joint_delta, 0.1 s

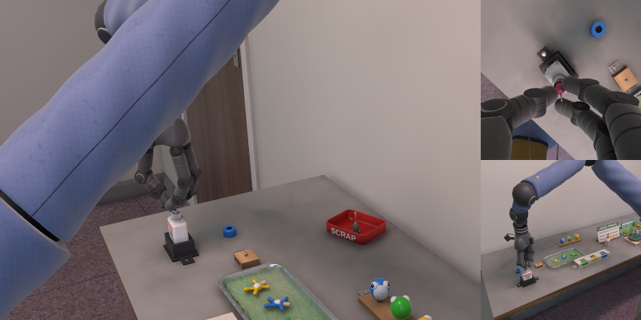R joints 126 18 -114 109 -69 26 -106, 694 -2 119, 3 -3 -100, 24 -97 3, 0, tips 0 -15 175, 15 10 179, -15 3 176. Torso joints 461. Camera -149 -841 638, 73 58 -36, 59 -80 -9

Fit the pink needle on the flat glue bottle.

R496501501501499497518500t500504498i500491497m500501500
